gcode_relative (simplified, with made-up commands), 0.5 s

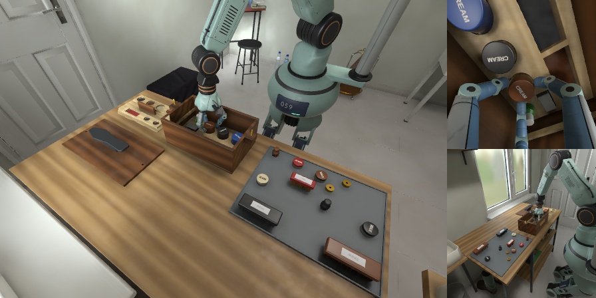R 392 -226 53, 0 0 -100, 51 -86 0, 49, tips 0 -33 146, 29 16 146, -28 16 146. Base. Camera 888 145 561, -59 -36 -72, -53 85 1

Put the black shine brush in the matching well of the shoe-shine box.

G91 G1 X0.0 Y0.0 Z13.0 A0.0 B0.0 C0.0 S53.3
M100 (index) 0.8 1.0 0.1
